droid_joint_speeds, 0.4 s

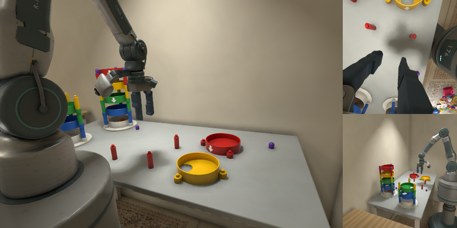R joints 3 12 131 0 37 -78, 410 -29 185, 0 1 -100, -97 25 0, 42. Torso joints 94. Base. Camera -181 -462 397, 86 43 -28, 43 -90 -6

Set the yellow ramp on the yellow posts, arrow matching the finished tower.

[0.63, 0.32, -0.19, 0.01, -0.15, -0.83, 0.53, 0.000, 0.000, 0.000, 0.000]
